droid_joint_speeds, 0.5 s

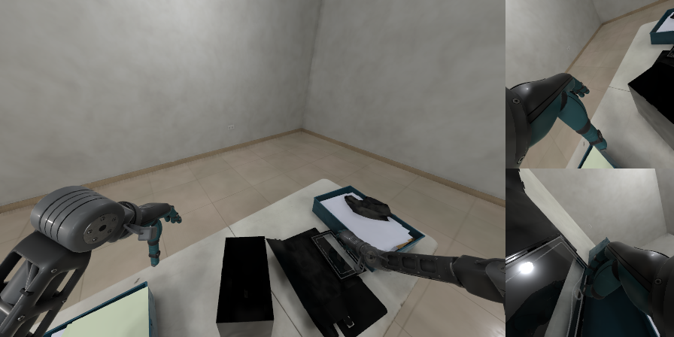R joints -19 85 -32 80 -53 -22 138, 415 -721 49, 26 -36 -90, 93 -15 33, 22, tips 15 28 124, 21 65 125, 4 65 125, -12 66 122. L joints 73 13 -48 90 54 -92 22, 581 -21 448, 0 -1 -100, -80 59 -1, 96, tips 15 12 123, 21 -106 124, 4 -106 125, -13 -107 122. Torso joints 379. Base. Head -34 32. Camera 234 -50 825, 70 -48 -53, -56 -83 0

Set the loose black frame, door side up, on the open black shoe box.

[0.09, -0.14, 0.00, -0.09, 0.02, 0.06, -0.15, 0.76, 0.000, 0.000, 0.000, 0.000, 0.000, 0.000, 0.000, 0.000, 0.000, 0.000, 0.000, 0.000, 0.00, 0.00, 0.00, 0.00, 0.00, 0.00, 0.00, 0.00, 0.000, 0.000, 0.000, 0.000, 0.000, 0.000, 0.000, 0.000, 0.000, 0.000, 0.000, 0.000, 0.000, 0.000, 0.000, 0.000, 0.00, 0.00]
